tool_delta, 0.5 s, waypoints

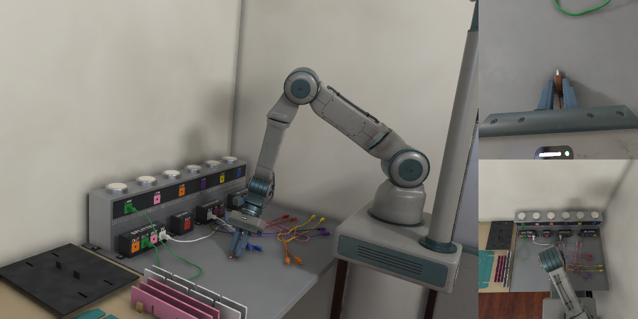R 32 557 1155, -29 86 -42, -82 0 57, 14. Camera 573, 2 22 98, 100 -8 0

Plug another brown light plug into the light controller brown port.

R504504491499500500486
